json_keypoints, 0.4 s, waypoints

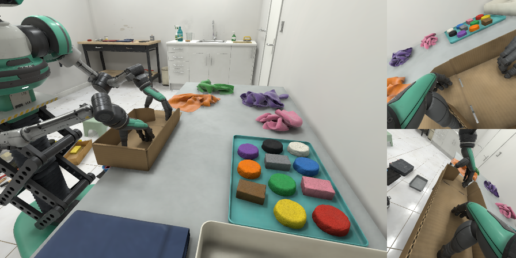R 547 -59 836, 3 3 -100, 20 98 3, 95, tips 15 -9 124, 21 102 125, 4 101 126, -12 102 121, -28 101 104. L 545 159 851, -1 -25 -97, -100 -8 3, 84, tips 14 3 124, 21 -96 125, 4 -96 125, -12 -97 122, -27 -95 107. Base. Camera 878 -609 1228, -18 86 -47, 98 21 0
{"right": {"points": [543.6, -62.6, 955.7, 535.3, -116.0, 834.0, 558.9, -3.0, 837.6], "thumb": [15.0, -8.8, 124.0], "index": [20.6, 102.1, 125.4], "middle": [4.5, 101.2, 125.8], "ring": [-12.5, 102.3, 121.3], "little": [-27.6, 100.9, 104.2]}, "left": {"points": [546.1, 189.8, 967.5, 493.4, 155.1, 852.9, 597.2, 163.7, 849.9], "thumb": [13.7, 3.1, 124.1], "index": [21.1, -95.9, 125.4], "middle": [4.2, -96.2, 125.2], "ring": [-12.2, -96.7, 121.5], "little": [-27.1, -95.2, 106.6]}, "base": [0.0, 0.0, 0.000]}

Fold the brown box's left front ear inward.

{"right": {"points": [545.4, -60.6, 942.2, 534.7, -117.0, 822.0, 558.4, -3.9, 822.3], "thumb": [15.7, -7.2, 124.9], "index": [20.6, 102.2, 125.8], "middle": [2.7, 108.7, 126.1], "ring": [-12.4, 102.5, 121.3], "little": [-27.9, 102.2, 103.8]}, "left": {"points": [553.5, 148.0, 966.7, 501.2, 114.0, 851.8, 604.5, 121.2, 849.3], "thumb": [15.4, 2.5, 124.4], "middle": [4.3, -96.1, 125.2], "ring": [-12.2, -96.5, 121.5], "little": [-27.0, -95.2, 106.6]}, "base": [0.1, 0.1, 0.000]}
